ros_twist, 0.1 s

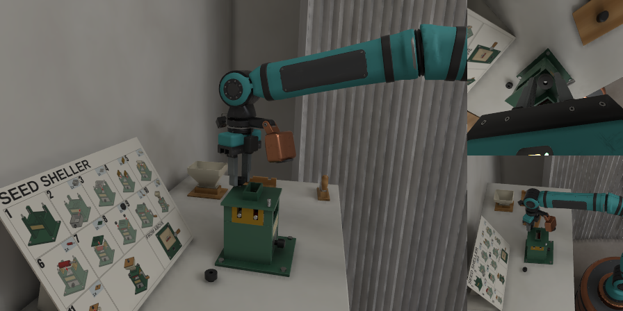R 612 -282 168, 0 1 -100, -69 -72 -1, 36. Camera 659 550 446, -4 -97 -25, -100 4 1

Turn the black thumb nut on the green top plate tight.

twist: {linear: {x: -0.002, y: -0.002, z: -0.004}, angular: {x: -0.04, y: 0.00, z: 0.01}}
gripper: {position: 0.000}
